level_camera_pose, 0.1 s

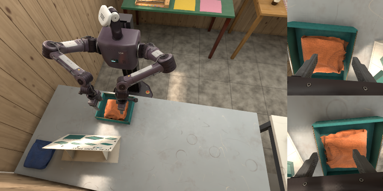R -358 1061 501, 12 99 -5, 17 3 98, 76. L -180 1062 471, -12 99 -1, -16 -3 -99, 75. Base. Camera 1231, -2 88 47, 100 3 0
R410765375512599495517503598076 L455765368488599499484497401075 B500500500

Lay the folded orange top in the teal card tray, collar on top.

R407761379512599496517502599086 L460761370487599500484498401085
